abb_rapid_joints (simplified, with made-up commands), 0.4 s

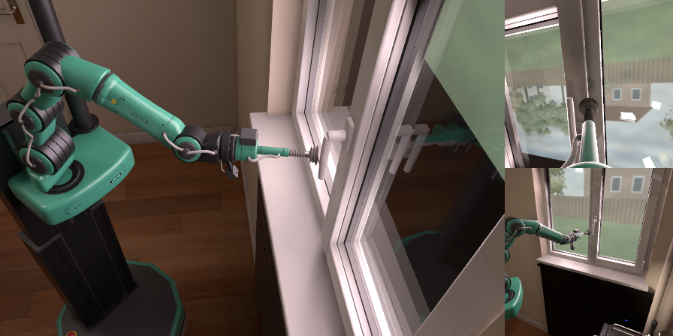R joints -20 10 14 95 -24 -31 20, 686 291 1498, 85 53 -1, -53 85 -1, 40. Torso joints 901. Camera 970 -308 2180, -40 53 -75, 79 62 1
MoveAbsJ [-20.0,10.3,14.4,94.8,-23.8,-31.3,19.8], v10, fine, tool0;
g_MoveTo 40.0;
Set_torso [901.1];

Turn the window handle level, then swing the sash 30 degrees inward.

MoveAbsJ [-17.1,18.8,11.3,86.4,-36.8,-31.5,31.7], v100, fine, tool0;
